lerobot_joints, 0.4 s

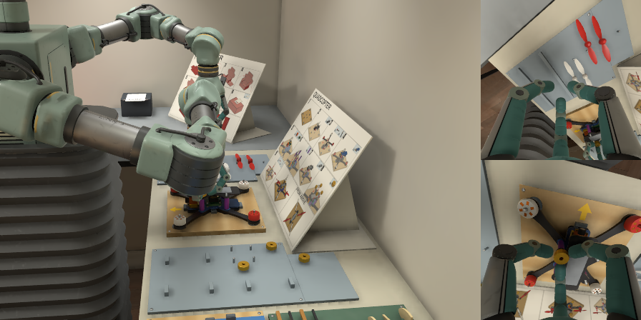R joints 72 19 -80 113 -148 124 157, 409 -28 56, 0 0 -100, 33 95 0, 26, tips 0 -21 131, 18 11 131, -19 10 132. L joints 105 57 -108 113 -115 98 22, 448 304 130, 0 0 -100, 100 -5 0, 25, tips 0 21 147, 18 -10 147, -18 -10 146. Torso joints 361. Base. Camera 364 -1097 572, 12 92 -37, 99 -12 2
{"right_j1.pos": 72.1, "right_j2.pos": 18.7, "right_j3.pos": -80.3, "right_j4.pos": 112.5, "right_j5.pos": -148.0, "right_j6.pos": 123.8, "right_j7.pos": 156.9, "right_grip.pos": 19, "right_thumb_x.pos": 0.0, "right_thumb_y.pos": -21.3, "right_thumb_z.pos": 131.1, "right_index_x.pos": 18.3, "right_index_y.pos": 10.9, "right_index_z.pos": 131.1, "right_middle_x.pos": -18.7, "right_middle_y.pos": 9.7, "right_middle_z.pos": 131.6, "left_j1.pos": 104.9, "left_j2.pos": 57.2, "left_j3.pos": -108.3, "left_j4.pos": 113.1, "left_j5.pos": -115.2, "left_j6.pos": 97.9, "left_j7.pos": 21.7, "left_grip.pos": 18, "left_thumb_x.pos": 0.0, "left_thumb_y.pos": 20.8, "left_thumb_z.pos": 146.8, "left_index_x.pos": 17.8, "left_index_y.pos": -10.4, "left_index_z.pos": 146.7, "left_middle_x.pos": -17.8, "left_middle_y.pos": -10.4, "left_middle_z.pos": 146.3, "t1.pos": 361.1, "forward.pos": 0.0, "left.pos": 0.0, "turn_left.pos": 0.0}

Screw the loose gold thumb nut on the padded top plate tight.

{"right_j1.pos": 77.5, "right_j2.pos": 19.2, "right_j3.pos": -86.7, "right_j4.pos": 112.2, "right_j5.pos": -139.3, "right_j6.pos": 114.5, "right_j7.pos": 120.7, "right_grip.pos": 20, "right_thumb_x.pos": 0.0, "right_thumb_y.pos": -22.5, "right_thumb_z.pos": 132.3, "right_index_x.pos": 19.4, "right_index_y.pos": 11.5, "right_index_z.pos": 131.9, "right_middle_x.pos": -19.4, "right_middle_y.pos": 11.5, "right_middle_z.pos": 132.5, "left_j1.pos": 105.0, "left_j2.pos": 57.2, "left_j3.pos": -108.3, "left_j4.pos": 113.1, "left_j5.pos": -115.1, "left_j6.pos": 98.0, "left_j7.pos": 21.6, "left_grip.pos": 18, "left_thumb_x.pos": 0.0, "left_thumb_y.pos": 20.5, "left_thumb_z.pos": 146.6, "left_index_x.pos": 18.3, "left_index_y.pos": -10.0, "left_index_z.pos": 146.0, "left_middle_x.pos": -18.0, "left_middle_y.pos": -10.3, "left_middle_z.pos": 146.2, "t1.pos": 360.4, "forward.pos": 0.1, "left.pos": 0.0, "turn_left.pos": 0.0}
